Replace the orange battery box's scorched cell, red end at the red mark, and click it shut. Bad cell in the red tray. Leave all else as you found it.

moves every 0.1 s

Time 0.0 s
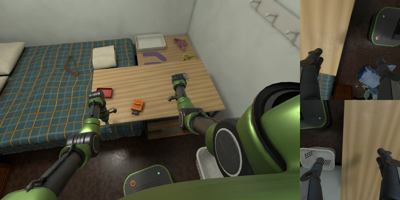C558 R553728376500600500467500595126t500425646i512574647m488574647e550643311 L429728343500600500533500405126t500575645i512426647m488426647e437640280

R500499499t500501500i500499500m500499500 L500499499t500499500i500501500m500501500
R498497502502503500500t500509500i500491500m500491500 L503499500501503500500t500491500i500509500m500509500
R496495507504507499500t500512500i500488500m500488500 L509500503503507500500t500488500i500512500m500512500
R492489517508517499500t500511500i500489500m500489500 L521500509508515500500t500489500i500511500m500511500
R487483527512527498500t500510499i500490499m500490499 L535501514512524500500t500489500i500511500m500511500
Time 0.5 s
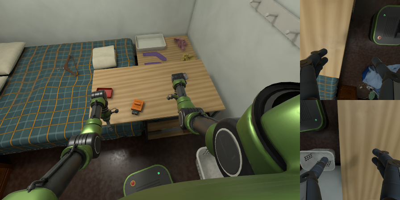C558 R552726380501600505477496597107t500437646i512561647m488561647e550643311 L432728345500600504523504403107t500563646i512438647m488438647e439640279

R483474534515538499500t500511500i500489500m500489500 L548499518516534500500t500489500i500511500m500511500
R479468536515545499500t500511500i500489500m500489500 L558497518517541500500t500495501i500503501m500503501
R477463533512550501500t500512500i500489500m500489500 L564495515518545500500t500480500i500515501m500515501
R474460529508552504500t500506500i500496500m500496500 L568492511517547500500t500498500i500500499m500500499
R471456522504552506500t500521498i500484499m500484499 L568490505516547501500t500484499i500514500m500514500
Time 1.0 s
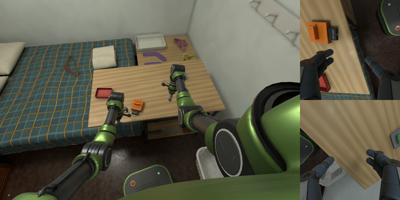C558 R543713394510598519540479589078t500452646i512548647m488548647e549642313 L457726352509596525466527410080t500548646i512451647m488451647e449646271

R467454515499552509500t500503500i500498500m500498500 L568487500515548502500t500506499i500498499m500498499
R464452507494550510500t500519497i500484498m500484498 L567485494515548503500t500505499
R463452501491547512500t500492500i500504500m500504500 L566483489514548505500i500495499m500495499
R467457497490538511500 L564481483513548506500
R474467495491527510500 L561479479512548507500
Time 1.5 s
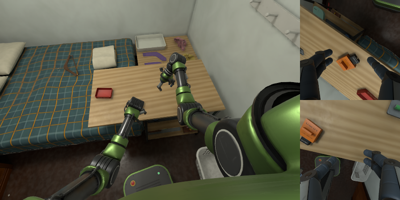C558 R529695397504600505588494547069t500456645i512542647m488542647e548640316 L484720350524592532417536458085t500552645i512450647m488450647e457651259

R483479496493516507500 L558478474512548508500
R491489497496508504500 L555477471512548510500
L551475467512548512500
L547473464512547513500
L542472463512545514500
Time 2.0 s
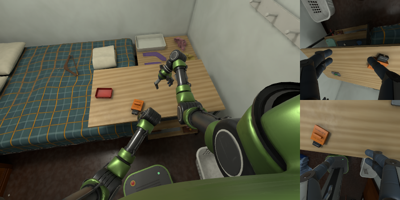C558 R526691396500600500593500538074t500454645i512544647m488544647e547640317 L506710338530591528406523525086t500552645i512449646m488449646e459655246

L536472463512541514500
L528476469510534512500
L519481476508525509500
L511488485505515506500
hold
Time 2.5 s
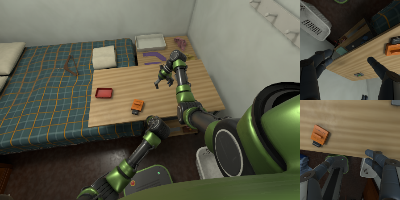C558 R526691397500600500593500538074t500454645i512544647m488544647e547640317 L516702328527592528422505562086t500552645i512449646m488449646e457657237

L501498496501503501500
hold
hold
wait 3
R499498498 L499499498
R499498497
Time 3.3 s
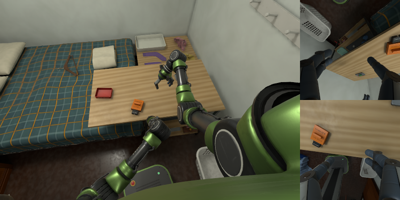C558 R526691396500600500593500538074t500454645i512544647m488544647e547640317 L516702327528592528423504563086t500552645i512449646m488449646e457657236

hold
hold
hold
hold
B503498505
B512494516
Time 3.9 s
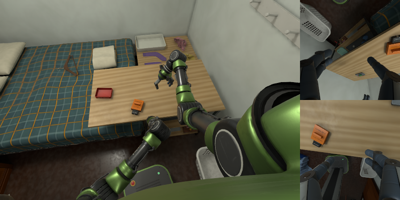C558 R526691396500600500593500538074t500454645i512544647m488544647e547640317 L516702327528592528423504563086t500552645i512449646m488449646e457657237

B524487533
B536482549
B545477562
B552475570
B555473574
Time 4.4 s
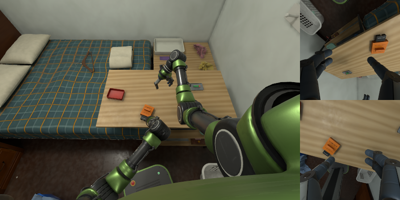C558 R525691397500600500593500538074t500454645i512544647m488544647e547640318 L516702328527592528423504563086t500552645i512449646m488449646e456657237

B554474573
B550476568
B542480559
B533484546
B521490530
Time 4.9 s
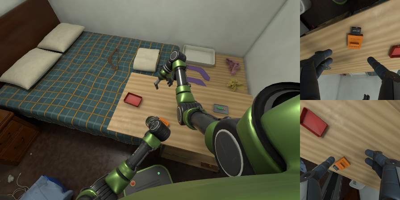C558 R525691395500600499593500538074t500454645i512544647m488544647e547640314 L516702326528592527423504563086t500552645i512449646m488449646e456657234

B509495513
hold
hold
hold
L499500501
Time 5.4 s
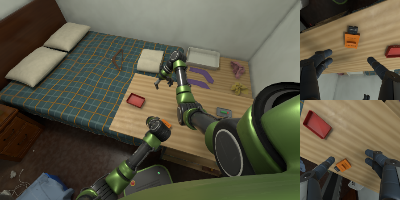C558 R526690396500600500593500538074t500454645i512544647m488544647e547640317 L516702327527592528423504563086t500552645i512449646m488449646e456657237

hold
hold
hold
hold
hold
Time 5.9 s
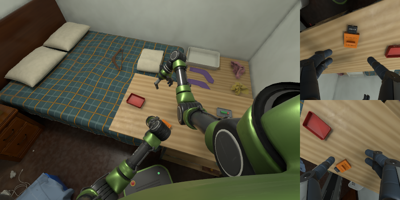C558 R526691396500600500593500538074t500454645i512544647m488544647e548640316 L516702327528592527423504563086t500552645i512449646m488449646e457657235

hold
hold
hold
hold
R499503498e500503501 L499503499e500503500
